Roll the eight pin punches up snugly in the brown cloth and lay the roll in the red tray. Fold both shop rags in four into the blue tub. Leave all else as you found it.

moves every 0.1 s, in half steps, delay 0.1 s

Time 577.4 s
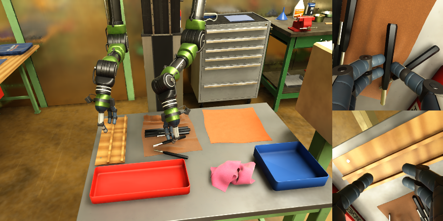C533 R435656457501600500525500597044t500469646i512530647m488530647e436600561 L502669448500600499542499409008t500512645i512488646m488487647e531594541

L491494517498448500500
L489494517498448500500
L490496519498448500500
L490496519498450500500
L490496519498450500500
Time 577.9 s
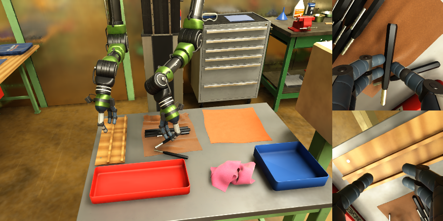C533 R435656457501600500525500597044t500469646i512530647m488530647e436600561 L500669451500600497571498430008t500512645i512488646m488487647e527593539

L490498521498450500500
L488498521496450500500
L488496523496450502500
L488498523494450503500
L488498523494448503500
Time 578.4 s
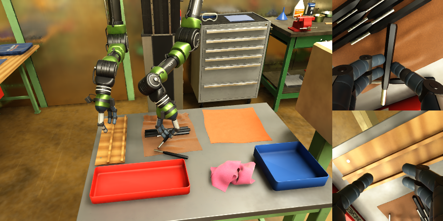C533 R435656457501600500525500597044t500469646i512530647m488530647e436600561 L497669454501600495591497458008t500512645i512488646m488487647e524591537

L488498523494448503500
L486498523494450503500
L488498523494450503500
L488498525492450505500
L488500525492450505500
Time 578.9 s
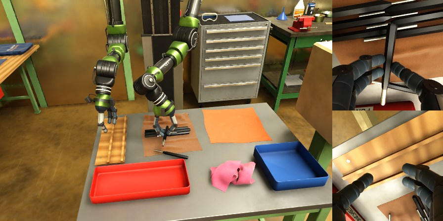C533 R435656457501600500525500597044t500469646i512530647m488530647e436600561 L495669459501600491600498492008t500512645i512488646m488487647e521590535

L486500525490450505500
L486500525492450505500
L488500523493450507500
L488500523493450507500
L488500523493450507500
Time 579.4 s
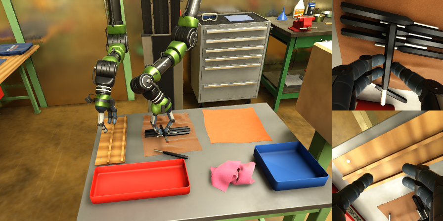C533 R435656457501600500525500597044t500469646i512530647m488530647e436600561 L492669463502599486596502527008t500512645i512488646m488487647e520589536

L488500523493450509500
L490500523495450508500
L490500521495450508500
L490502521497450508500
L492502519499450510500
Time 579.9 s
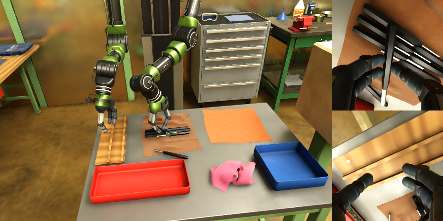C533 R435656457501600500525500597044t500469646i512530647m488530647e436600561 L489669467503598482581509558008t500512645i512488646m488487647e520590536

L492502519499450510500
L491500517501450510500
L491500517503450510500
L491500515507450509500
L493502515509450511500
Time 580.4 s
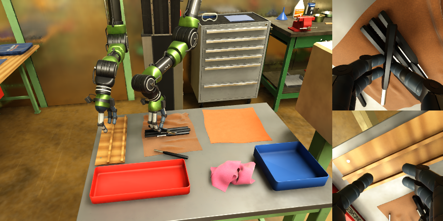C533 R435656457501600500525500597044t500469646i512530647m488530647e436600561 L487670470503598482556513582008t500512645i512488646m488487647e521590536

L495502512511450509500
L497502510511450509500
L495500508509450507500
L497500508507450507500
L497502508507450507500
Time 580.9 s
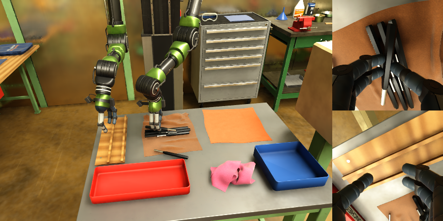C533 R435656457501600500525500597044t500469646i512530647m488530647e436600561 L486671472502599489524510597008t500512645i512488646m488487647e522589533

L499502508505450506500
L499502506505452506500
L500500504502464504500
hold
hold
